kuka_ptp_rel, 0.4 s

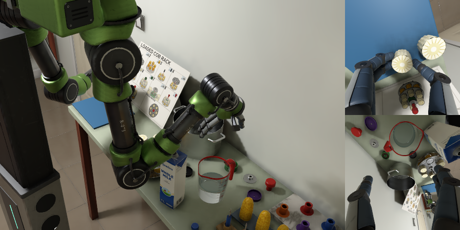R joints 27 -1 138 13 -94 -163, 445 -320 1167, 18 29 -94, -86 50 -1, 126, tips 0 -75 145, 12 74 147, -12 74 147. L joints 22 13 77 -19 -53 -150, 562 444 905, 0 0 -100, 71 71 0, 36, tips 0 27 145, 12 -25 146, -12 -26 147. Torso joints 784. Base. Camera -398 -859 1902, 61 55 -57, 69 -72 3

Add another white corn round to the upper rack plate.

L: PTP_REL {A1 -8.27, A2 -6.38, A3 13.23, A4 -3.84, A5 -9.28, A6 6.23}
L: GRIP(20.8)
L: SET_thumb({thumb_x 0.0, thumb_y -0.6, thumb_z 0.3})
L: SET_index({index_x 0.0, index_y 2.0, index_z -0.4})
L: SET_middle({middle_x 0.0, middle_y 0.0, middle_z 0.6})
